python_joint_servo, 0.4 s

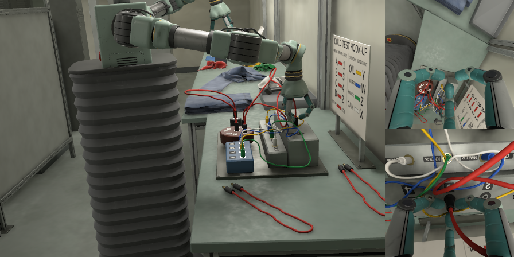R joints 78 34 -91 77 108 -90 26, 588 -216 137, 5 5 -100, 71 70 7, 23, tips 0 -19 132, 17 9 133, -17 10 133. L joints 109 57 -87 116 134 -119 -41, 473 293 406, 25 4 -97, 74 64 22, 22, tips 0 19 133, 17 -9 133, -16 -10 133. Torso joints 493. Base. Camera 38 -1543 561, 13 95 -29, 98 -16 -8
right.servo_j([1.354, 0.591, -1.589, 1.339, 1.886, -1.573, 0.446])
right.gripper.move(0.023)
right.move_thumb(0.000, -0.019, 0.132)
right.move_index(0.017, 0.009, 0.133)
right.move_middle(-0.017, 0.010, 0.133)
left.servo_j([1.897, 0.992, -1.521, 2.029, 2.331, -2.077, -0.710])
left.gripper.move(0.022)
left.move_thumb(0.000, 0.019, 0.133)
left.move_index(0.017, -0.009, 0.133)
left.move_middle(-0.016, -0.010, 0.133)
torso.move(0.493)
base.move(0.000, 0.000, 0.000)

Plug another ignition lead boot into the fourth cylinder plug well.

right.servo_j([1.533, 0.635, -1.593, 1.438, 2.072, -1.742, 0.541])
right.move_thumb(0.000, -0.019, 0.133)
right.move_index(0.017, 0.010, 0.133)
right.move_middle(-0.017, 0.009, 0.132)
left.servo_j([1.897, 0.993, -1.521, 2.030, 2.331, -2.076, -0.710])
left.gripper.move(0.023)
left.move_middle(-0.017, -0.010, 0.133)
